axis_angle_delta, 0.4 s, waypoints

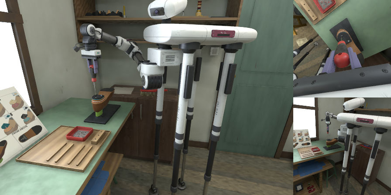R 562 -142 329, -3 -3 -100, 68 -73 0, 32. Base. Camera 567 874 521, -30 -89 -35, -95 31 2

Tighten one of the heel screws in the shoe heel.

position: -0.1 0.2 -0.2; rotation: 0.00 0.00 -1.00 58.2; gripper: 2.2
base: 0.0 0.0 0.0
